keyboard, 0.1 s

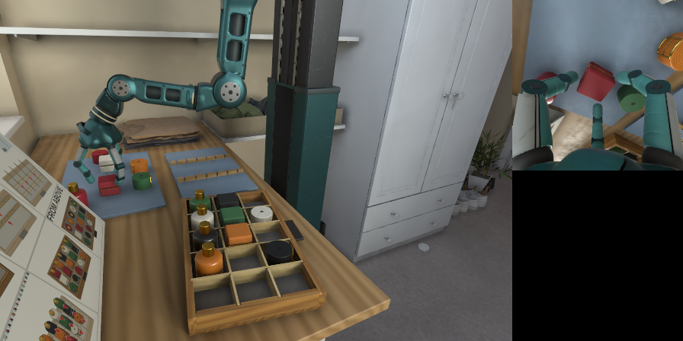R -394 362 726, 0 100 0, 90 0 43, 68, tips 0 -42 153, 37 21 153, -37 21 152. Base. Camera 1179, 1 42 91, 100 -3 0

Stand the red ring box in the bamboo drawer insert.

> f1 x1
